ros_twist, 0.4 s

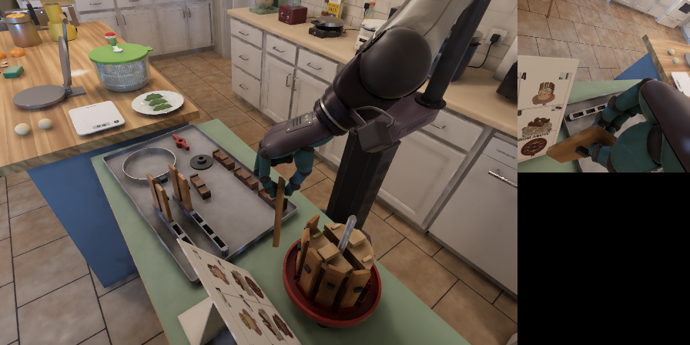R 619 251 1211, 0 0 -100, 73 -68 0, 7, tips 15 36 124, 23 58 125, 6 57 126, -10 42 56, -22 42 51. Base. Camera 852 494 1536, -46 -60 -66, -81 58 4

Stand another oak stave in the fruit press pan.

twist: {linear: {x: -0.201, y: 0.221, z: 0.009}, angular: {x: -0.01, y: -0.01, z: -0.85}}
gripper: {position: 0.000}
thumb: {thumb_x: 0.000, thumb_y: 0.000, thumb_z: 0.000}
index: {index_x: 0.000, index_y: 0.000, index_z: 0.000}
middle: {middle_x: 0.000, middle_y: 0.000, middle_z: 0.000}
ring: {ring_x: 0.000, ring_y: 0.000, ring_z: 0.000}
little: {little_x: 0.000, little_y: 0.000, little_z: 0.000}
cmd_vel: {linear: {x: 0.000, y: 0.000}, angular: {z: 0.000}}
